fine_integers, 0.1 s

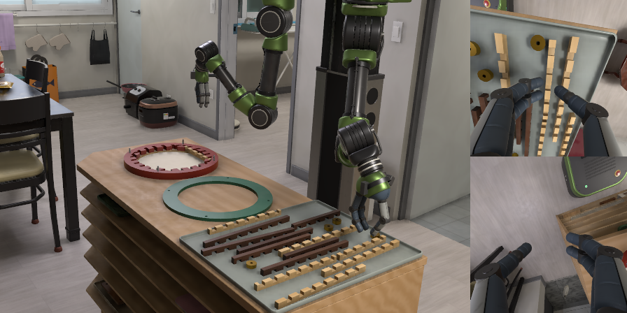R 219 -520 969, 0 0 -100, 27 96 0, 54, tips 0 -36 145, 12 35 147, -12 35 147. L 446 632 903, 0 0 -100, -4 100 0, 17, tips 0 18 146, 12 -16 147, -12 -16 147. Base. Camera 1504 1486 1527, -56 -76 -32, -81 58 3
21908,-51967,96858,4281,31121,21,5385,0,-3568,14537,1151,3527,14685,-1151,3527,14685,44552,63187,90337,-573,31381,-19,1665,0,1765,14560,1151,-1634,14665,-1151,-1586,14675,0,0,0

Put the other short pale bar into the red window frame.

21915,-51967,96855,4280,31120,22,5357,0,-3563,14506,1151,3512,14612,-1152,3512,14612,44550,63202,89451,-571,31382,-20,1686,0,1756,14564,1151,-1586,14658,-1152,-1599,14670,-1,-3,-3
